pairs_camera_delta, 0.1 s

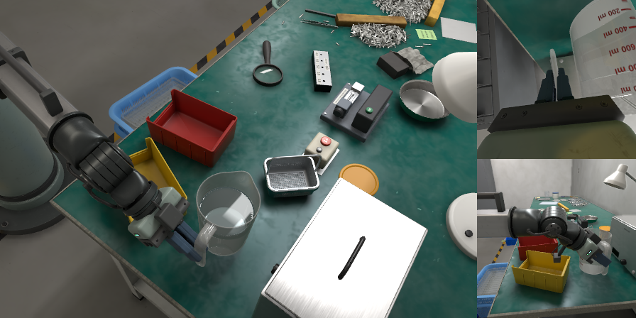R -77 167 694, 62 70 35, 51 -70 50, 10. Camera 777, 6 -57 -82

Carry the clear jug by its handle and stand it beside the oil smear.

position x=+0 y=-13 z=-17 rotation rx=+2.0 ry=+1.6 rz=-0.9 grip=-10
